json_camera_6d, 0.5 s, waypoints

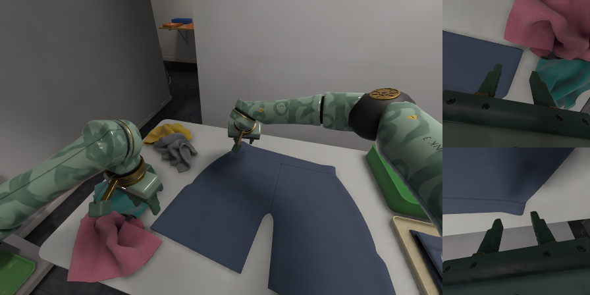R 89 -29 697, 9 33 94, -99 -9 13, 49. L -189 146 440, -1 75 67, -92 -27 29, 49. Base. Head -15 42. Camera 526, 0 -74 -67
{"right": {"position": [0.089, -0.029, 0.697], "rotation": [-0.125, 0.940, -0.316, -0.988, -0.088, 0.128], "gripper": 0.049}, "left": {"position": [-0.189, 0.146, 0.440], "rotation": [-0.398, 0.610, -0.686, -0.918, -0.269, 0.292], "gripper": 0.049}, "base": [0.000, 0.000, 0.000], "head": [-0.264, 0.732]}

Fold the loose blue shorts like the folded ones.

{"right": {"position": [0.097, -0.027, 0.759], "rotation": [-0.128, 0.942, -0.310, -0.988, -0.094, 0.121], "gripper": 0.044}, "left": {"position": [-0.177, 0.194, 0.507], "rotation": [-0.399, 0.615, -0.680, -0.917, -0.272, 0.292], "gripper": 0.046}, "base": [0.000, 0.000, 0.000], "head": [-0.264, 0.732]}
